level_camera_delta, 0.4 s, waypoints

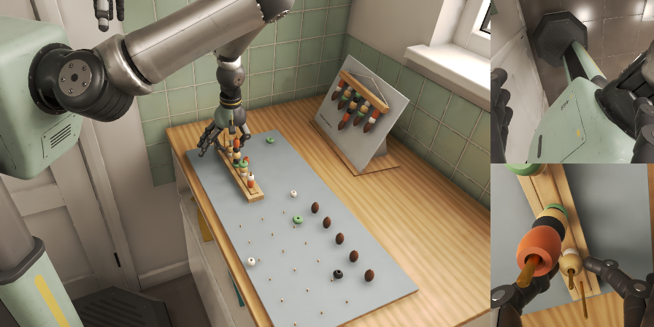R -41 660 899, -3 100 -1, -98 -3 -17, 25, tips 0 -23 145, 23 87 140, 0 19 146, -23 87 140. L -282 247 784, -10 98 -19, 23 -17 -96, 126, tips 0 76 145, 23 -74 147, 0 -74 147, -23 -74 147. Camera 728, 1 63 78, 100 -1 0

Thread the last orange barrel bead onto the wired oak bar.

R501485499504470500516t500494500i500514490m500509501r500514490 L500500500
